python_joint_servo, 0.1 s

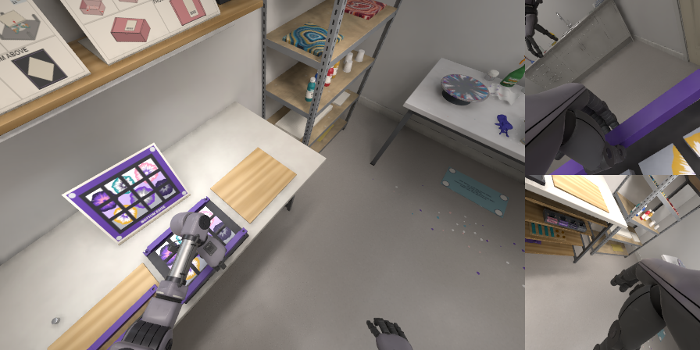R joints -50 14 133 0 -47 0, 213 -319 182, 0 -16 -99, 98 18 -3, 96, tips 15 -12 123, 26 105 124, 5 106 125, -16 106 122, -40 102 103. L joints 7 5 81 39 -106 -115, 351 224 74, -2 -1 -100, 48 88 -2, 18, tips 15 -29 124, 22 -62 125, 5 -62 125, -12 -43 56, -28 -40 51. Torso joints 787. Base. Camera 228 14 956, 52 11 -85, 21 -98 0
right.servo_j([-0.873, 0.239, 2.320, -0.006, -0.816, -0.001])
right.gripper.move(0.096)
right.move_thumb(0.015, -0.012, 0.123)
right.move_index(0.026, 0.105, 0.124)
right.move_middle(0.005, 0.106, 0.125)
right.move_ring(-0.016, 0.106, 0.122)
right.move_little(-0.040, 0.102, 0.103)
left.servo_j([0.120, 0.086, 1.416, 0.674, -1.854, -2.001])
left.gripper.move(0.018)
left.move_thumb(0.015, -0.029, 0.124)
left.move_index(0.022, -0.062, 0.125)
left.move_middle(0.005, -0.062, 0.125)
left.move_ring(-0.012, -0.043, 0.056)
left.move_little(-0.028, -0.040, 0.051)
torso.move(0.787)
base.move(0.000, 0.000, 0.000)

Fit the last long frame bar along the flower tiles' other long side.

left.servo_j([0.122, 0.086, 1.406, 0.673, -1.846, -2.009])
left.gripper.move(0.003)
left.move_thumb(0.019, -0.058, 0.113)
left.move_index(0.021, -0.046, 0.119)
left.move_middle(0.005, -0.049, 0.118)
left.move_ring(-0.012, -0.042, 0.056)
